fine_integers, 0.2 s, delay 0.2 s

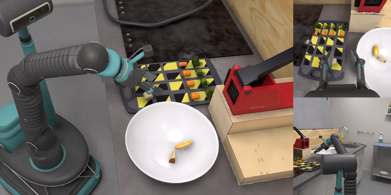R 515 187 1032, 47 60 -65, 79 -62 0, 51. Camera 803 -348 1708, -32 55 -78, 83 56 6
51466,18720,103172,-23016,-11207,-10612,5144

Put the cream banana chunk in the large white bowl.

47468,20202,97572,-23079,-11446,-10292,5144
